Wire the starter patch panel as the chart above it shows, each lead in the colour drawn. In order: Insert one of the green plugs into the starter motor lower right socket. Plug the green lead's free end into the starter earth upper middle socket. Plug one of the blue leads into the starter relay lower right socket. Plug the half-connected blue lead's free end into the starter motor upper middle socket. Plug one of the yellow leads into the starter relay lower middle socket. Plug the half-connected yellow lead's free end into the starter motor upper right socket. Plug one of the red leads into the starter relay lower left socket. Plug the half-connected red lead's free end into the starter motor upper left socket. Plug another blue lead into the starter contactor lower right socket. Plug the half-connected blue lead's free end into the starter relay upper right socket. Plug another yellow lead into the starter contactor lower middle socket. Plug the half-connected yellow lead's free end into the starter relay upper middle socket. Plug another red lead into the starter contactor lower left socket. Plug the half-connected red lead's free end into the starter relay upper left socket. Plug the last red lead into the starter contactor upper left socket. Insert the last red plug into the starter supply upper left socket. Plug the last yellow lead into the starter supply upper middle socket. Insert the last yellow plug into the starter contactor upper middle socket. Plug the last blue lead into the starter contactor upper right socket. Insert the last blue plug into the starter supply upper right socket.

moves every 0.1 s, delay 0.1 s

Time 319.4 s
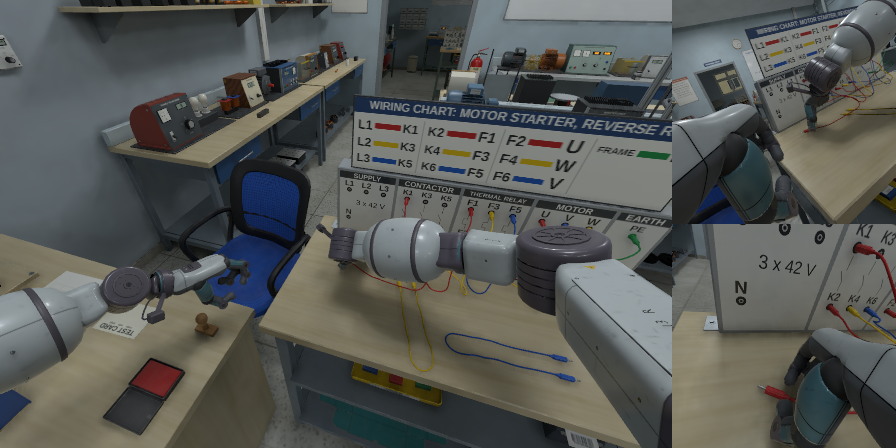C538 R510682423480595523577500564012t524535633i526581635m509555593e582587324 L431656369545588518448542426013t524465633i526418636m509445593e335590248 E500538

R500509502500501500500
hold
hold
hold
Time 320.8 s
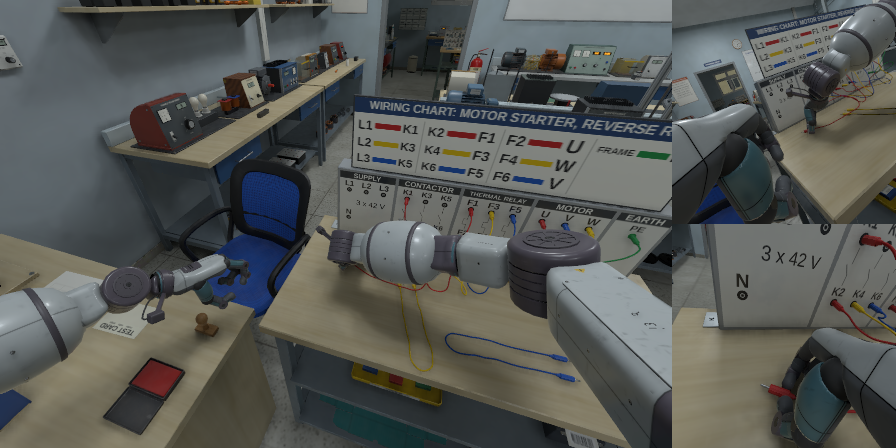C538 R510684424480595524577501564002t524541633i527571636m509555593e580588325 L431656369545588518448542426013t524465633i526418636m509445593e335590248 E500538

Rt500504498i501495497m500500499
R500502500t501510495i502489493m500499496
Rt502515492i503485490
Ri503486492m500500496
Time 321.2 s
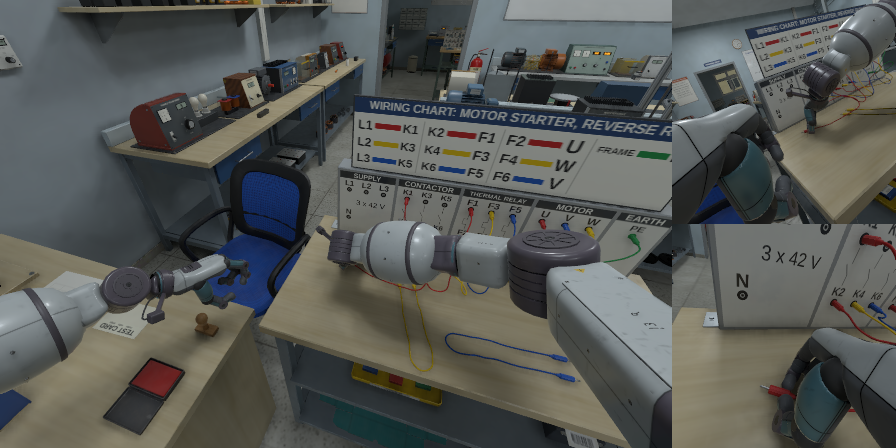C538 R510684423480595524577501564000t524542632i527569634m509554591e580588324 L431656369545588518448542426013t524465633i526418636m509445593e335590248 E500538

Rt502516493i502486492m500500496
Ri499486493m500500496
Rm500500496
Rm500500496
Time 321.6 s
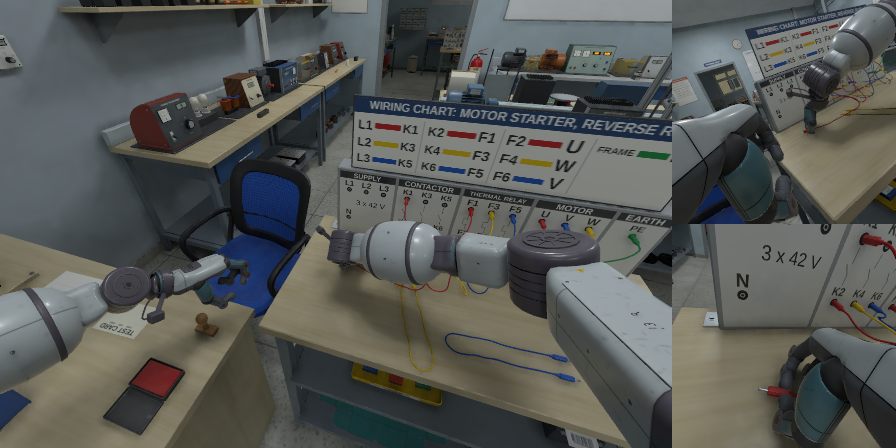C538 R510684424480595524577501564000t524543632i530568635m509554586e580588325 L431656369545588518448542426013t524465633i526418636m509445593e335590248 E500538

hold
Rm500500496
hold
R500495501
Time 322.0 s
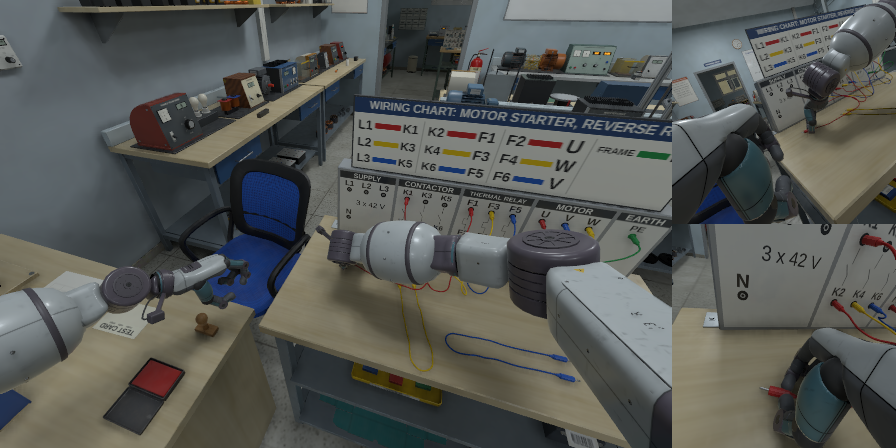C538 R510684424480595524577500564000t524543632i528569635m509554582e580588325 L431656369545588518448542426013t524465633i526418636m509445593e335590248 E500538

R500483501499501500500m500501498
R498468504497507503500t503514493i502487492
R495459506493516508500t503512495i502489494m500502498
R493459507490523513500t503510496i502491495
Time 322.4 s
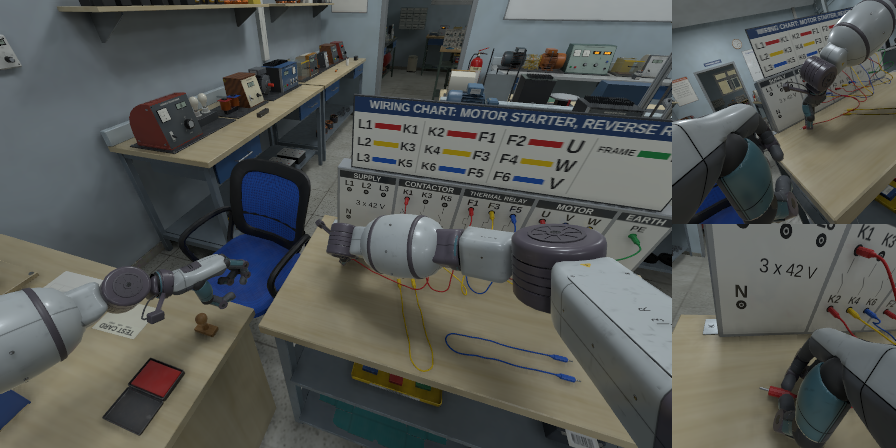C538 R510675424478595522581505558000t524543633i527569635m509555579e580583326 L431655369545588519448542426013t524465633i526418636m509445593e335590248 E500538

R491461508489527516500t503512495i502489494
R492463508490528517500t503513494i502488493
R492462509492528518500t503515492i503486491m500500501
R492462509495527519500t503516492
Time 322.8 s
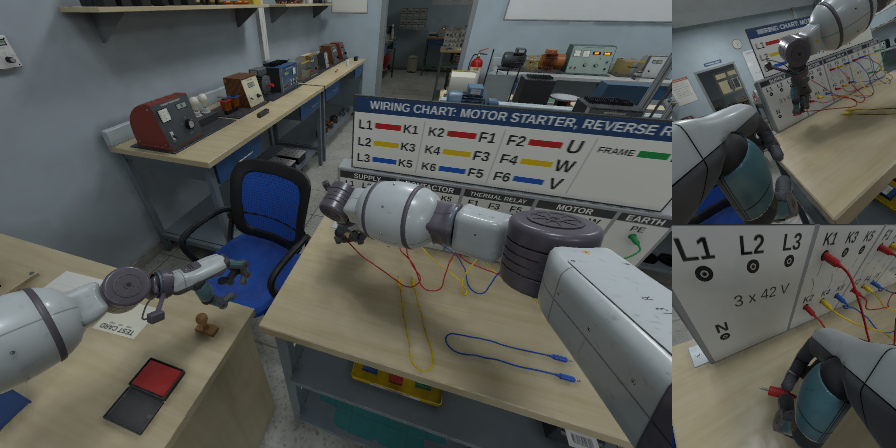C538 R506658427464591521592531521000t524543633i527569635m509556578e576580328 L431656369545587518448542426013t524465633i526418636m509445593e335590248 E500538

R491463510497527519500
R493465513498527520500
R494467517500527520500
R499473525502524517500
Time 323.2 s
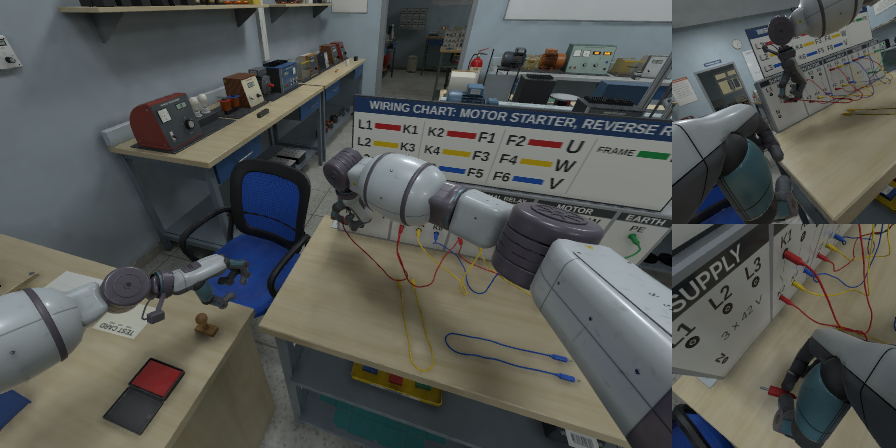C538 R502642433450579535580557484000t524543633i527569635m509556579e575578329 L431656369545587518448542426013t524465633i526418636m509445593e335590248 E500538

R503480534503519513500
R506488537503512509500
R507496531502506504500
R506501521
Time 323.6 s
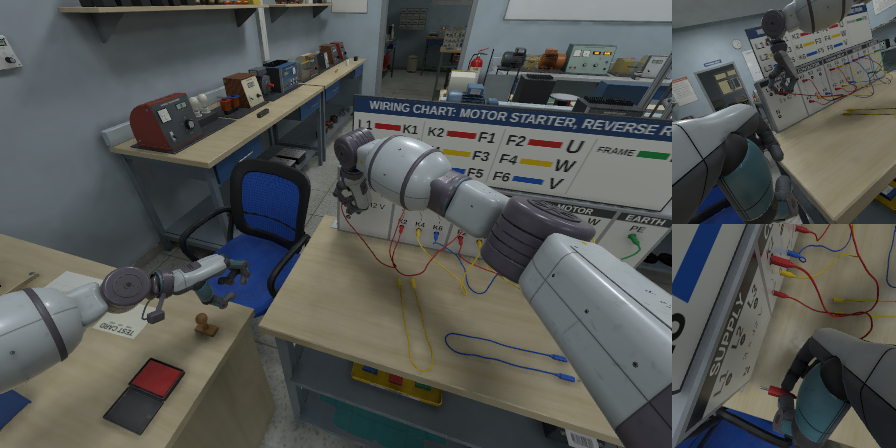C538 R503634447447569550563571469000t524543633i527569635m509556579e568576331 L431656369545588518448542426013t524465633i526418636m509445593e335590248 E500538

R503502509
hold
Rt503512494i502489493m500500499
R500500500t502508496i501492496
